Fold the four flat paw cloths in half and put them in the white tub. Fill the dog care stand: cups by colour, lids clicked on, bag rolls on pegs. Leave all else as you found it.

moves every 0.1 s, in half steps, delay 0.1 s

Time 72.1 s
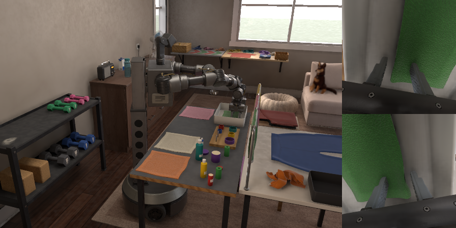C521 R620717789500600500596500471045e575625752 L632717828500600500404500529046e569635840

R498464501500500500504 L498464501500500500503
R497456499 L498456501
R496456500 L496456500
R489452504 L489452504
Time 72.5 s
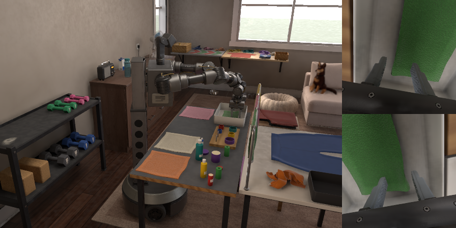C521 R620710789500600500596500471049e575620751 L632710828500600500404500529049e569629842

R479450507 L479448507
R467442511 L467442511
R459440513 L459440513
R455438513 L455438513
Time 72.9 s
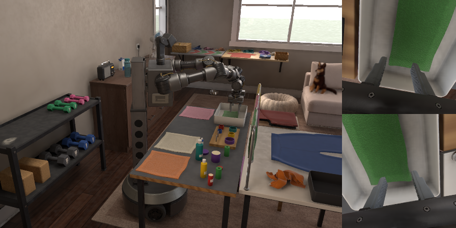C521 R616699791500600500596500471049e574612748 L628699829500600500404500529049e569618850

R457440512 L455440513
R465450510 L463450511e483440544
R473466508 L473464508e485452527
R485484506 L487482505
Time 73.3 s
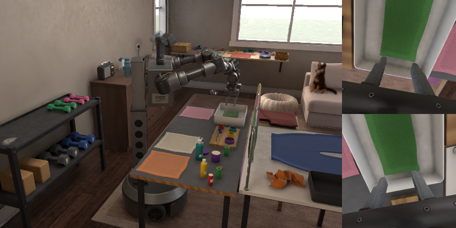C521 R608687793500600500596500471049e572603745 L619687832501600500404501529049e567605863

L496496500
L500504500
hold
hold
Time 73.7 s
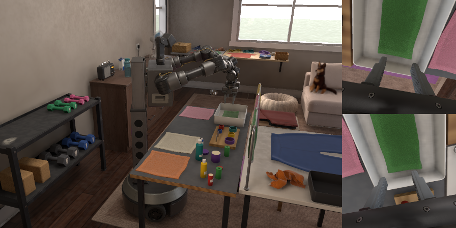C521 R606684794500600500596500471049e572601745 L618684832500600500404500529049e566602864

R479502507 L479502507
R457502517e492476498 L457504517
R435504527e488468502 L434504529
R421504534 L419504535
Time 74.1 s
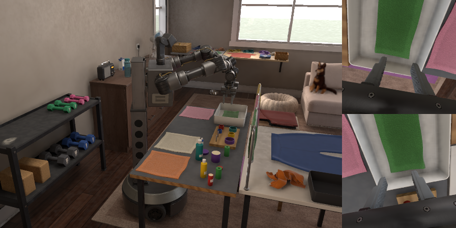C521 R602685795500600500596500471049e571600744 L614685834500600500404500529049e565601870

R412504539 L414504538e470470583
R413504536 L414504535e466464571
R414506534 L414506534e466470567
R415506533 L414506534
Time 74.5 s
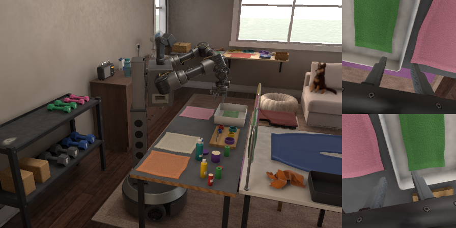C521 R585685803500600500596500471049e570597746 L597685841501600500404501529049e560597886

R414506535 L413506536
R415506537 L414504538
R415506537e487492539 L415504537
R414504535e483488544 L414506535
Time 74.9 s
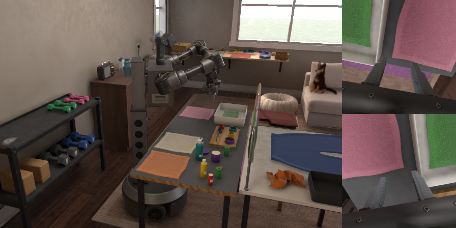C521 R568686810500600500596500471049e569597752 L579686848501600500404501529049e554596900

R414504535 L414506534
R416506534 L416506534
R431506528 L431504528e469488535
R450504521 L448504522e474486528
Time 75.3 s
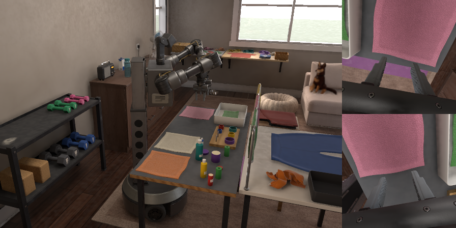C521 R550686817500600500596500471049e566597762 L562686855501600500404501529049e548595910

R474502510 L474504510
hold
hold
L502502499
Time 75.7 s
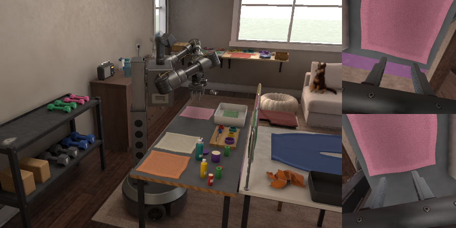C521 R543687820500600500596500471049e564597766 L555687858500600500404500529049e545595913

hold
R498512501 L500510500
R500528500 L500528500
R500548500 L501548497
